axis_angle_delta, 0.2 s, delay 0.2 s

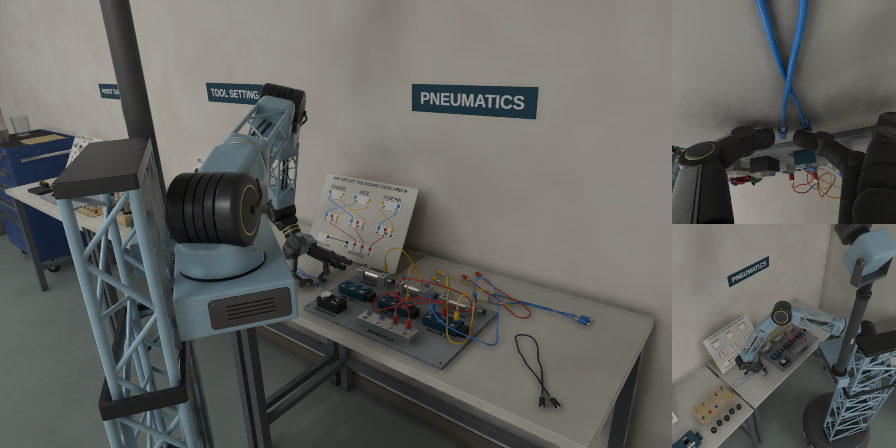R 348 568 13, 26 -55 -80, 96 25 13, 21, tips 0 -23 158, 30 122 160, 0 21 160, -30 124 157. Camera 58 -880 795, 23 90 -37, 96 -27 -6

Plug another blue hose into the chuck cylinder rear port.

position: 0.0 0.0 -0.4; rotation: 0.94 -0.15 0.32 0.2; gripper: 2.1; thumb: 0.0 0.0 0.0; index: 0.0 0.4 -0.4; middle: 0.0 0.0 0.0; ring: 0.0 0.0 0.0
